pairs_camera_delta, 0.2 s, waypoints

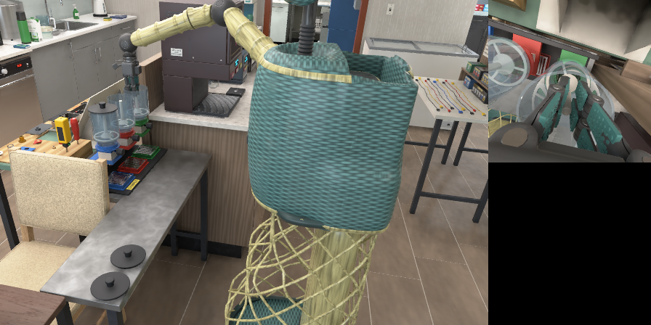R -544 -346 1924, -4 89 46, 19 -45 87, 13. Base. Camera 952, 4 -88 -46

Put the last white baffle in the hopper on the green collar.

position x=+0 y=+0 z=+1 grip=+13 | base forward=+0 left=+0 turn_left=+0.0
